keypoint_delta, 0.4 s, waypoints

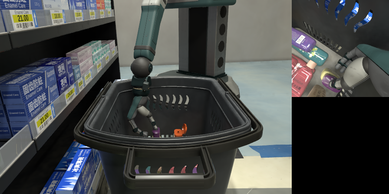R -13 425 798, 53 81 -24, -83 55 4, 29, tips 14 19 126, 22 62 125, 4 63 125. Camera 648, -2 34 94, 100 5 0

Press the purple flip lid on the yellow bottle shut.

R502502503485511502516491500t502523496i500505500m500504500
